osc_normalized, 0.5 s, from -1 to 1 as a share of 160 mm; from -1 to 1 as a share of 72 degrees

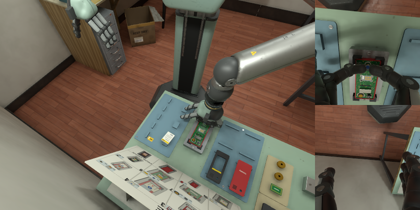R 401 -290 286, 0 0 -100, 0 100 0, 126, tips 0 -75 145, 23 74 147, 0 74 147, -23 74 147. L 469 195 28, -1 0 -100, 16 99 0, 4, tips 0 12 129, 23 -95 135, 0 -10 131, -23 -94 137. Base. Camera 825 151 660, -49 -23 -84, -36 93 -5

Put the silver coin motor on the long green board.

[0.000, 0.000, 0.000, 0.000, 0.000, 0.000, -1.00, 0.000, 0.000, 0.000, 0.000, 0.000, 0.000, 0.000, 0.000, 0.000, 0.000, 0.000, 0.000, 0.006, -0.001, -0.017, 0.001, 0.001, 0.000, 1.00, 0.000, 0.000, 0.000, 0.000, 0.000, 0.000, 0.000, 0.000, 0.000, 0.000, 0.000, 0.000, 0.000, 0.000, 0.000]
